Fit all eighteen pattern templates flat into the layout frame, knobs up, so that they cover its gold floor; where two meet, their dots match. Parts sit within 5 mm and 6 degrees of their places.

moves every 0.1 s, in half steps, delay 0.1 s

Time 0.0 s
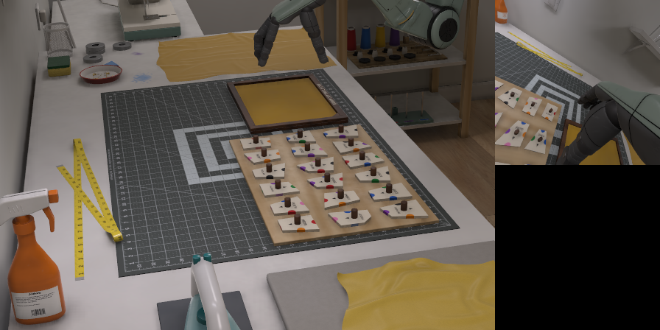C526 R517647696500600500400500505115t519487648i527625649m505626650r484626645e604644735

hold
Rm500498500
Ri497500500m500477498r500488501
Ri495500500m501448482r500451492
Ri493500499m502435455r502429465
Rm502451449r503438437
Rm502478463r503470443
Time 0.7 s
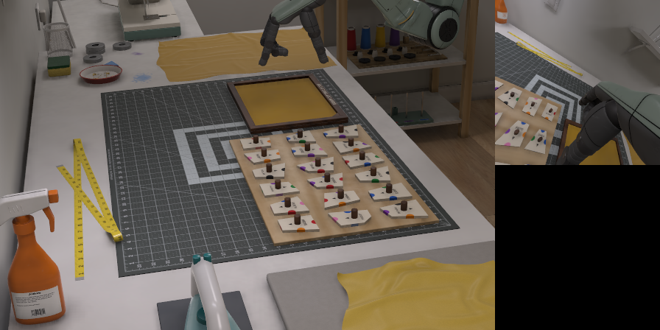C526 R517647696500600500400500505082t519487647i520621650m507555603r486549599e604644735

hold
Rm501498492r500500491
Rm500500494r500500498
B498500504
B494500513
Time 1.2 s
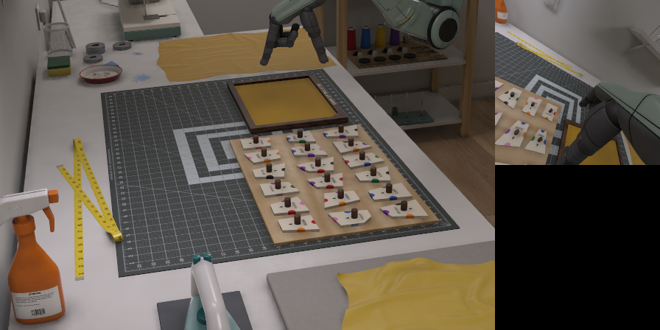C526 R518648695500600500400500504080t520487647i520621650m508553590r486548580e604644734

B489500525
B485499537
R506498497 B480499547
R504498496 B477499553
B476499556
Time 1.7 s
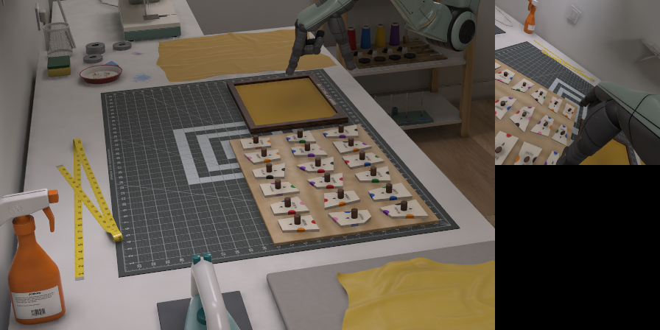C526 R537647676500600500401500490080t520487647i520621650m508553590r486548580e617644727

B475499559
B475499557
B477499552
B481499544
B486499534
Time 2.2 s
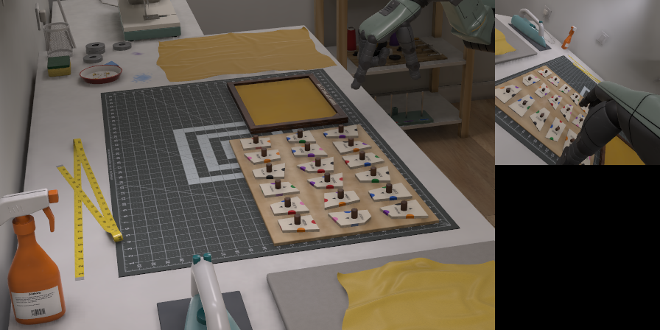C526 R568647654500600500405500470080t520487647i520621650m508553590r486548580e636644721

R496502501 B490500523
B495500511
R494502503 B502500507
B509500515
B515500528
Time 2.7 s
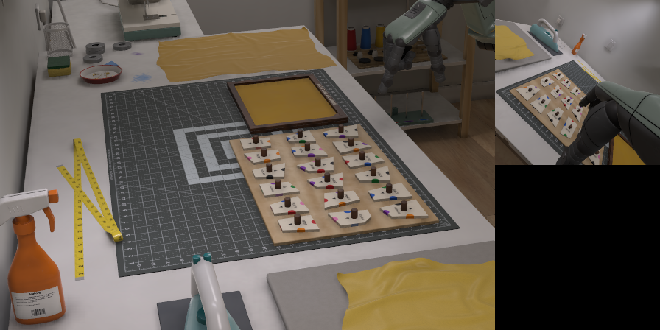C526 R575647648500600500407500464080t520487647i520621650m508553590r486548580e639644719

R499502496 B521500539
B526501548
R500500497 B530501556
B532501558
B532501559
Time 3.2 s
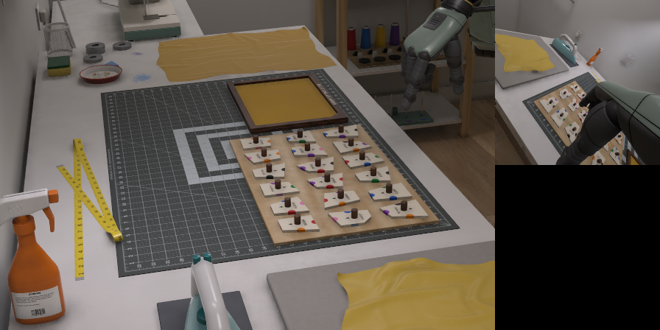C526 R584647624500600500415500447080t520487647i520621650m508553590r486548580e633644706

B530501557
B526501551
B522501542
B517501531
B510500519
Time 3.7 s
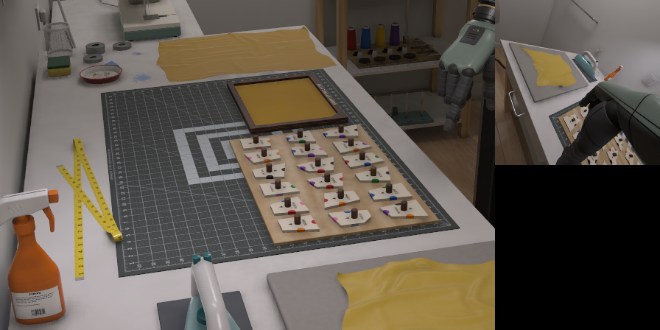C526 R596648604500600500426500433080t520487647i520621650m508553590r486548580e631644693

hold
R498498504
hold
hold
hold
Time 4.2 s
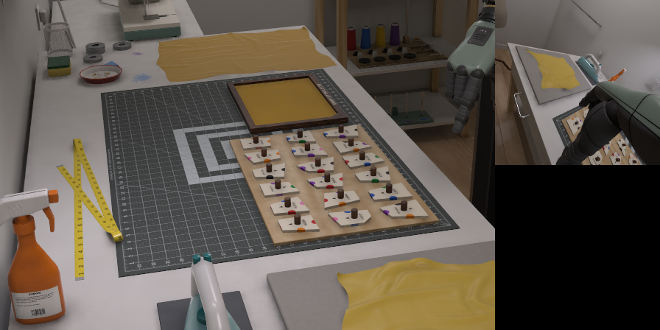C526 R597647603500600500427500432080t520487647i520621650m508553590r486548580e631644692

hold
hold
hold
R494502500t500502501i500499500
R482508498t500506501i500495500
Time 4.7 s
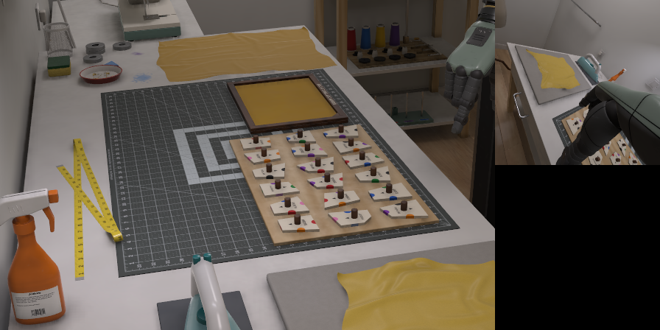C526 R596648603500600500426500432080t520487648i520620650m508553590r486548580e630644692

R465516494t500509501i500493500
R447524492t500511501i499494499
R424532488t500509500
R404538484t500506499i500495499
R388546484t500505498i500493499
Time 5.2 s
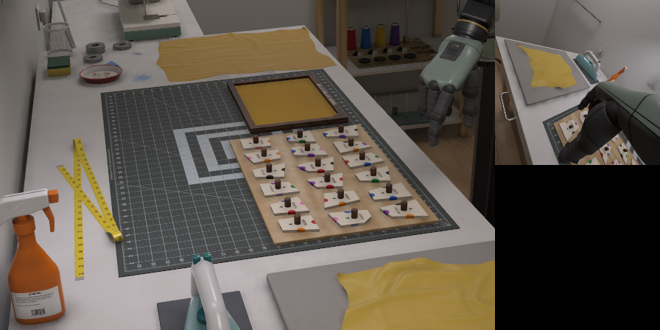C526 R579655600501600501427501432061t520501649i519609650m508553590r486548580e624643691

R376550483t500507500i500491500
R372550481t500509500i500490500
R372550481t500511500i500489500
R372548481t500511500i500489500
R374544480497502503500t500511500i500489500
